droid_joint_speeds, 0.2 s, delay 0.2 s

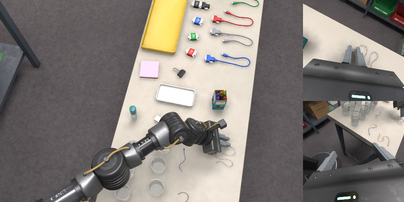R joints 65 45 -46 134 -68 0 -104, 436 -95 987, 17 78 -60, 96 -1 27, 110. L joints 85 7 -70 13 -49 2 -121, 861 194 904, 62 -34 -71, -48 -88 0, 13. Torso joints 654. Camera 455 9 2143, 19 35 -92, 85 -53 -3

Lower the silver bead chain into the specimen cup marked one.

[0.01, 0.00, 0.00, -0.02, 0.00, 0.01, -0.01, 0.00, 0.03, -0.02, -0.51, 0.04, 0.14, 0.32, 0.39, 0.89, -0.004]
